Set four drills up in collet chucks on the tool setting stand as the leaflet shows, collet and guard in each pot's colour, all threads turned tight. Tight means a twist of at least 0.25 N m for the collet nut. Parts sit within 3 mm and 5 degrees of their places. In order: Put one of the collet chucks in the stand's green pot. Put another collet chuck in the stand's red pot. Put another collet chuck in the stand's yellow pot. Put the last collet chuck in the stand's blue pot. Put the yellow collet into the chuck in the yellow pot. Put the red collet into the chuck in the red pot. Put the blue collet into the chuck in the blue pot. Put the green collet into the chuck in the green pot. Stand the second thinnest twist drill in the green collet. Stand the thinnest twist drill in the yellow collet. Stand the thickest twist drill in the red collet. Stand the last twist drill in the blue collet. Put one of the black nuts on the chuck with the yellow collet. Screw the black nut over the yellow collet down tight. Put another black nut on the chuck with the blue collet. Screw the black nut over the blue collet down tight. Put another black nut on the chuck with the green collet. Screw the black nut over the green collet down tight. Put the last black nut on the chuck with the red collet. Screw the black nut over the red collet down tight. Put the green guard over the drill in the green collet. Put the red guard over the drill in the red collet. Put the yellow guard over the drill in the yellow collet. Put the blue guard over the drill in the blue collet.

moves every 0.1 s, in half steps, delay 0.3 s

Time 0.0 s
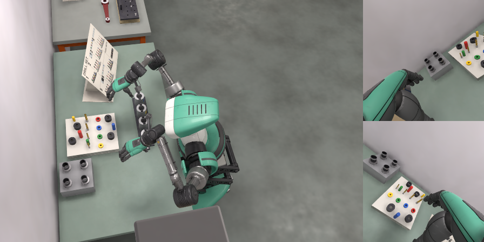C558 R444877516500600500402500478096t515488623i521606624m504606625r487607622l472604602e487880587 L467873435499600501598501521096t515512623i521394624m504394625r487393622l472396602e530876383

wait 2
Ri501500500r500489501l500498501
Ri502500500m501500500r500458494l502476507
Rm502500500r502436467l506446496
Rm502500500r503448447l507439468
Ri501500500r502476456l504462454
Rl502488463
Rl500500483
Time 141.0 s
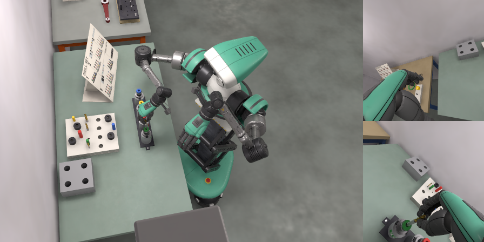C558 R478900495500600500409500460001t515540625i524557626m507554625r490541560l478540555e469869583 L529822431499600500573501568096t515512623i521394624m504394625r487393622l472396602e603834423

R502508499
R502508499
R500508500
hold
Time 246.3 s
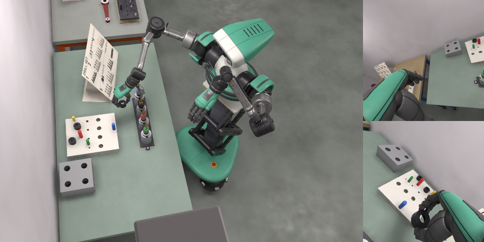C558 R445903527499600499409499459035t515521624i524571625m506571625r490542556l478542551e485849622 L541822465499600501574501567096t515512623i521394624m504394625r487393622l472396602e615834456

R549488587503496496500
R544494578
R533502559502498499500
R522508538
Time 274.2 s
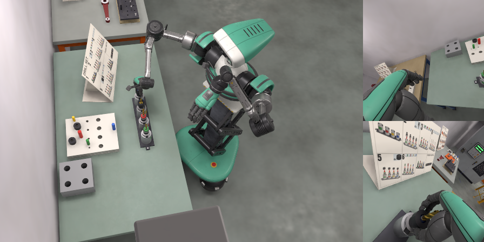C558 R463922561500600500469500595036t513521624i524571625m506571625r490542557l479541552e483854618 L541822466499600500574501567096t515512623i521394624m504394625r487393622l472396602e615834456

R497502499499610498500
R497502499498610501500
R497500499498610501500t504512498r500501499e504508536
R498502501497610499500
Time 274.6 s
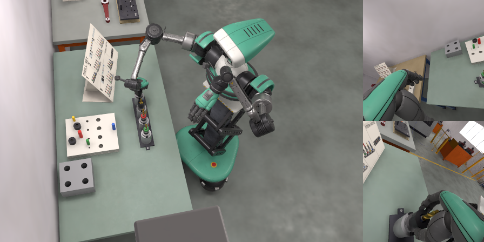C558 R464922561500600501548500587036t514521624i524572625m506571626r490542556l478541551e482854612 L541822465499600500574501567096t515512623i521394624m504394625r487393622l472396602e615834456

R498502501497610499500
R497502502498610501500
R497502502498612501500
R497502504498612501500
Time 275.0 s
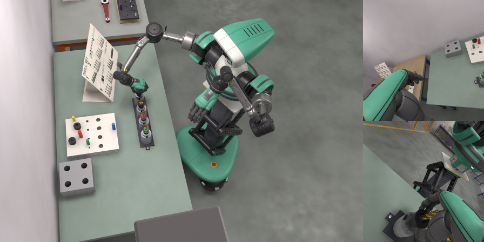C558 R463922561500600501597500524036t515521625i524572625m506571625r490543556l478542551e483857619 L541822465499600500574501567096t515512623i521394624m504394625r487393622l472396602e615834456

R497502504498612501500
R497502504498610501500
R499502503497600502500t501513498i499494499
R499502503497584502500
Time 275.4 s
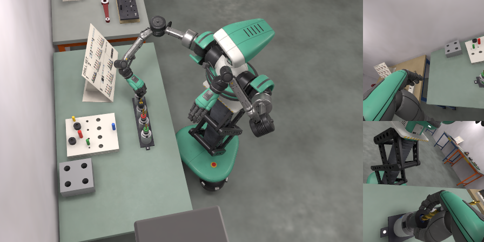C558 R463922561500600501583501445036t515521625i524572625m506571625r490543556l478542551e489860636 L541822465499600501574501567096t515512623i521394624m504394625r487393622l472396602e615834456

R499502503497556499500
R498502501497526499500
hold
hold
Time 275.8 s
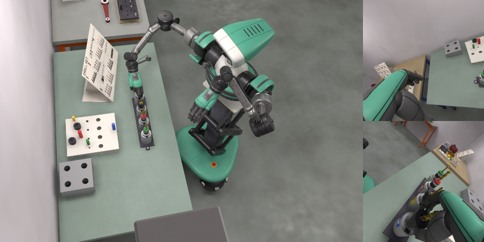C558 R463922561500600501525501403036t515521625i524572625m506571625r490543556l478542551e500865652 L541822465499600501574501567096t515512623i521394624m504394625r487393622l472396602e615834456

hold
Rt501506499i499497500m500496499
Rt499500500i500499500m500499500
Rt500499500i500501500m500501500
Rt500499500i500502500m500502500
Rt500498500i500503500m500502500
Rt500497500i500503500m500503500
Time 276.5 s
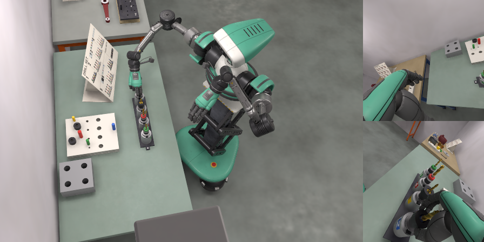C558 R463922561501600500514500401037t514520625i523572626m506571625r490543556l478542551e502865654 L541822465499600500574501567096t515512623i521394624m504394625r487393622l472396602e615834456

Rt501494500i500506500m500507500r500498504l500500502
Rr500499503l500499503
Rt501497500r500498507l501498506
Rr500500504l501498505
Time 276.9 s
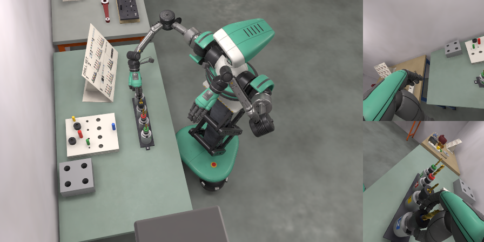C558 R463922561501600500514500401042t514518625i524575626m506574626r490543556l478542551e502865654 L541822465499600500574501567096t515512623i521394624m504394625r487393622l472396602e615834456

R500498500500486500500r500500504l500500503
R501498502500460500500r500500502l500500502
R500500500500430500500r500500502l500500502
R499500498500406500500t500501500
